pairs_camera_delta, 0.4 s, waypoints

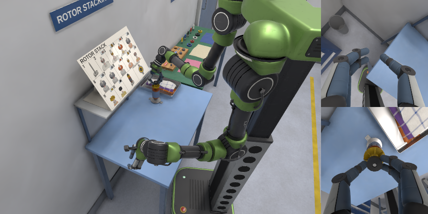R -34 -184 1566, -1 73 69, 88 -33 36, 28, tips 0 -24 145, 12 21 146, -12 21 147. L -130 244 964, -49 59 64, -13 -78 62, 24, tips 0 21 146, 12 -20 147, -12 -20 146. Base. Camera 1153, 2 -71 -70

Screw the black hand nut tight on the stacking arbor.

R: position x=+0 y=+0 z=+0 rotation rx=-0.8 ry=+24.3 rz=+24.2 grip=-15 thumb thumb_x=+0 thumb_y=+7 thumb_z=-2 index index_x=+0 index_y=-4 index_z=-1 middle middle_x=+0 middle_y=-5 middle_z=-1 | L: position x=+0 y=+0 z=+0 rotation rx=+0.0 ry=+0.0 rz=+0.0 thumb thumb_x=+0 thumb_y=+0 thumb_z=+0 index index_x=+0 index_y=+0 index_z=+0 middle middle_x=+0 middle_y=+1 middle_z=+0 | base forward=+0 left=+0 turn_left=+0.0
